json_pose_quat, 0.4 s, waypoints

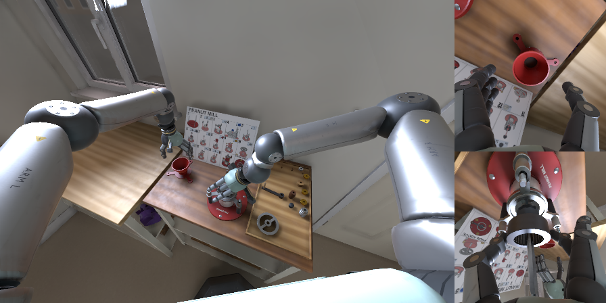R 480 -58 159, 40 29 -87, -54 84 3, 67, tips 0 -46 145, 23 84 143, 0 39 147, -23 77 145. L 687 169 145, 1 0 -100, 4 100 0, 113, tips 0 66 145, 23 -65 147, 0 -65 147, -23 -65 147. Base. Camera 138 -11 699, 70 -9 -71, -13 -99 0
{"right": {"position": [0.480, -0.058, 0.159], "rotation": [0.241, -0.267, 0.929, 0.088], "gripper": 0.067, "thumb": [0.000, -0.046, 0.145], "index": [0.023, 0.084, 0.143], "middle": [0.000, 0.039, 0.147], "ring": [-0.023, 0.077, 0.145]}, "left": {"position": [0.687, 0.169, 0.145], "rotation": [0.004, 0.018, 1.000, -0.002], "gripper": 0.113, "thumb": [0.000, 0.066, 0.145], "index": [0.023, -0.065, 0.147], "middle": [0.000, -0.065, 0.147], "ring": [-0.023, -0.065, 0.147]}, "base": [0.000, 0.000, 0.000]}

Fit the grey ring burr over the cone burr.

{"right": {"position": [0.480, -0.057, 0.153], "rotation": [0.244, -0.269, 0.928, 0.080], "gripper": 0.052, "thumb": [0.000, -0.022, 0.141], "index": [0.023, 0.089, 0.140], "middle": [0.000, 0.005, 0.137]}, "left": {"gripper": 0.114, "thumb": [0.000, 0.067, 0.145], "index": [0.023, -0.064, 0.147], "middle": [0.000, -0.066, 0.146]}}
